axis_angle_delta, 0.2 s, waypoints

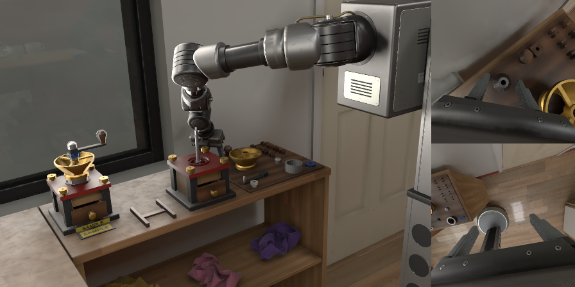R 455 -282 368, 0 0 -100, 0 -100 0, 110. L 626 284 33, 32 -39 -87, -77 -64 0, 56. Base. Camera -781 1090 674, 81 -47 -35, -52 -85 -5

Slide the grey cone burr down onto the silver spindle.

right position: 0.0 0.0 0.0
left position: 0.0 0.0 -1.0; rotation: 0.43 -0.88 0.18 0.1
base: 0.0 0.0 0.0
